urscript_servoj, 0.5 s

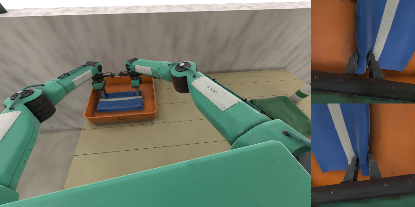R joints 79 -4 -108 32 -76 78 -49, 733 -8 37, -14 2 -99, 98 -10 -14, 22. L joints 75 17 -91 40 87 -84 -72, 756 221 34, -15 2 -99, -98 11 15, 23. Torso joints 678. Base. Head -12 52. Camera 131 -14 662, 60 -13 -79, -21 -98 0
servoj([1.3846, -0.0652, -1.8785, 0.5593, -1.3186, 1.3589, -0.8630]) # right
rq_move(204) # right
servoj([1.3101, 0.2884, -1.5880, 0.6955, 1.5222, -1.4591, -1.2648]) # left
rq_move(203) # left
set_torso([0.678])
set_base([0.000, 0.000, 0.0000])
set_head([-0.2093, 0.9059])

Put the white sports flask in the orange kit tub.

servoj([1.4101, -0.0545, -1.9044, 0.5960, -1.3718, 1.2738, -0.8232]) # right
rq_move(171) # right
servoj([1.3375, 0.3049, -1.6262, 0.7333, 1.5215, -1.3501, -1.2385]) # left
rq_move(170) # left
set_torso([0.675])
set_base([0.000, 0.000, 0.0002])
